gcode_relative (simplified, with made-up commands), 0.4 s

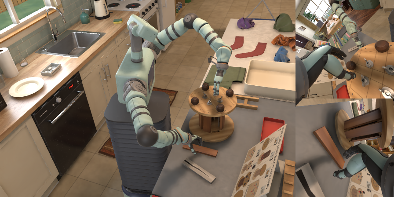R 367 -254 68, 41 -14 -90, 36 93 2, 56, tips 13 5 104, 18 74 105, 3 74 106. L 463 -48 327, 0 0 -100, 18 98 0, 56, tips 13 -5 104, 18 -74 105, 3 -74 105. Base. Camera 414 -1307 1234, -21 77 -60, 98 19 -11

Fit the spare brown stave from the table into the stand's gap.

T1 G91 G1 X3.1 Y47.6 Z-15.4 A1.9 B8.3 C5.4 S56.3
T2 G91 G1 X0.4 Y0.3 Z-0.1 A0.0 B0.0 C0.0 S56.4
M100 (base) -0.1 -0.1 0.0
